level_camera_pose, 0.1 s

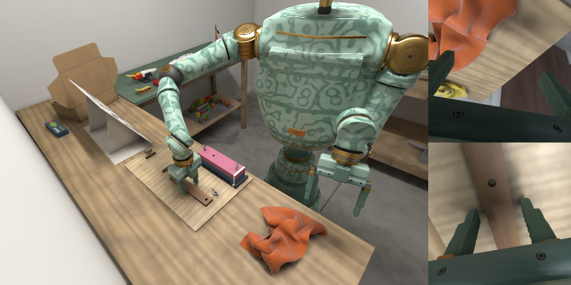R -135 645 568, 1 100 1, 67 -1 74, 54. L 276 534 387, -20 91 -37, 88 0 -48, 110. Base. Camera 677, -4 62 78, 100 7 0
R466661392501600501567499574054 L569633347480591463588500452110 B500500500

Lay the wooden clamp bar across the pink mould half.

R466664392501600500567499574054
